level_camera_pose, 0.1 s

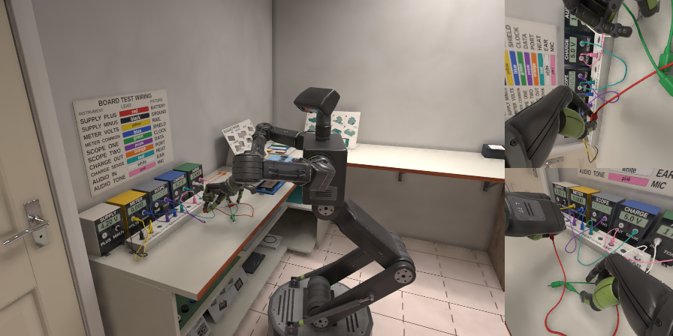R -99 603 1330, 0 87 -50, -100 3 5, 10, tips 15 29 124, 15 65 125, 6 44 75, -10 40 66, -22 39 60. L -202 573 1189, -56 72 -41, 67 10 -74, 1, tips 15 -35 125, 16 -56 126, 6 -45 63, -10 -42 56, -22 -41 51. Base. Camera 665, -1 32 95, 100 2 0
R475651582500587450400503505010t500500500i500500500m500500500r500500500l500500500 L449643547444572459567510426001t500500500i500500500m500500500r500500500l500500500 B500500500

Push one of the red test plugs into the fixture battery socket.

R474651577509585448401503487010l501500500 L449643547444572459567510426000t502482494i503516494
